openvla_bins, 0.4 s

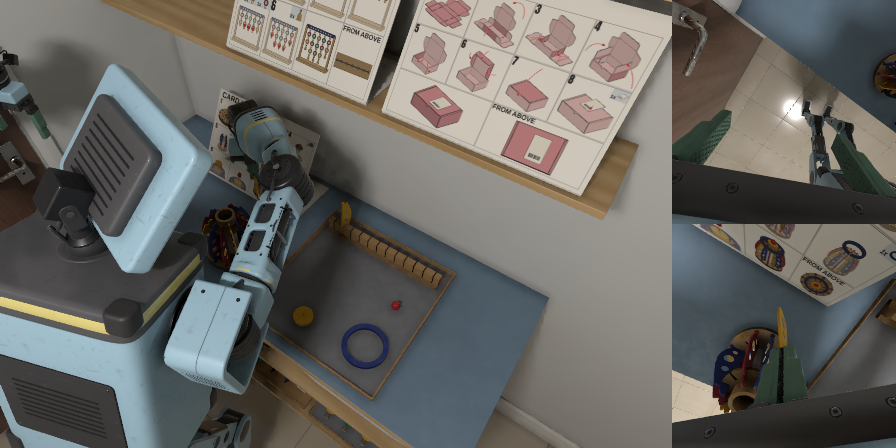R -240 -146 1355, -1 65 76, 99 -8 8, 3. L -748 -228 1104, -1 65 76, 97 20 -16, 110. Base. Camera 1157, 0 -65 -76

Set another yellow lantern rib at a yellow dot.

54 126 140 128 99 96 0 128 128 128 128 128 128 255 128 128 128
